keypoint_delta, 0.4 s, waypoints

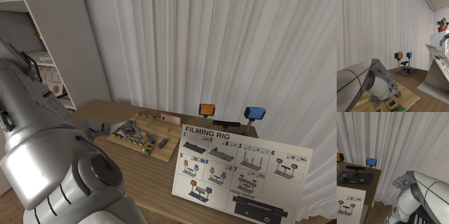R 532 266 207, -26 95 13, 56 4 83, 104, tips 9 -10 133, 25 112 135, 7 113 135, -11 113 131. L -149 469 475, 71 67 -20, -59 42 -69, 0, tips 17 -44 134, 18 -57 135, 7 -48 73, -11 -44 66. Base. Head 46 33. Camera 586, 0 55 84, 100 0 0

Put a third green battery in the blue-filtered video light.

R500500500 L501519499498502497503498504t498508499i498493500m500501505r500500503 B500500500
